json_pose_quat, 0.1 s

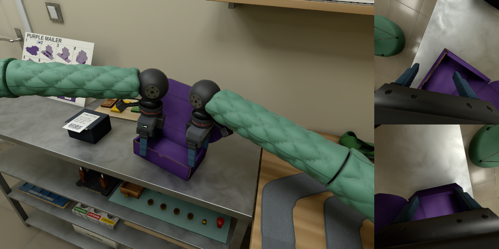R 764 -7 77, 0 1 -100, -99 13 0, 90. L 729 158 95, -2 12 -99, 98 22 0, 84. Base. Camera 242 -136 563, 78 26 -57, 35 -94 5
{"right": {"position": [0.764, -0.007, 0.077], "rotation": [0.002, -0.659, 0.752, 0.001], "gripper": 0.090}, "left": {"position": [0.729, 0.158, 0.095], "rotation": [0.047, -0.625, -0.778, -0.040], "gripper": 0.084}, "base": [0.000, 0.000, 0.000]}

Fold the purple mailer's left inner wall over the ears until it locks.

{"right": {"position": [0.764, -0.007, 0.058], "rotation": [-0.001, -0.656, 0.754, -0.001]}, "left": {"position": [0.746, 0.170, 0.094], "rotation": [0.032, -0.665, -0.745, -0.029], "gripper": 0.087}, "base": [0.000, 0.000, 0.001]}
